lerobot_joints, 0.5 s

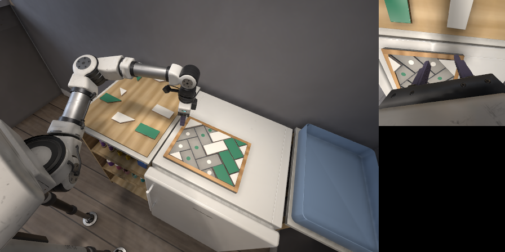R joints -42 107 79 101 71 96 -6, 717 -95 928, 1 0 -100, 83 56 0, 58. Torso joints 504. Base. Camera 302 -382 1537, 52 31 -80, 65 -75 13
{"j1.pos": -42.0, "j2.pos": 107.3, "j3.pos": 79.4, "j4.pos": 100.9, "j5.pos": 71.2, "j6.pos": 96.4, "j7.pos": -5.6, "grip.pos": 53, "t1.pos": 504.2, "forward.pos": 0.0, "left.pos": 0.0, "turn_left.pos": 0.0}

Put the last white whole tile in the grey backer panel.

{"j1.pos": -56.7, "j2.pos": 102.1, "j3.pos": 77.7, "j4.pos": 105.0, "j5.pos": 75.0, "j6.pos": 98.3, "j7.pos": 22.3, "grip.pos": 53, "t1.pos": 504.2, "forward.pos": 0.0, "left.pos": 0.0, "turn_left.pos": 0.0}
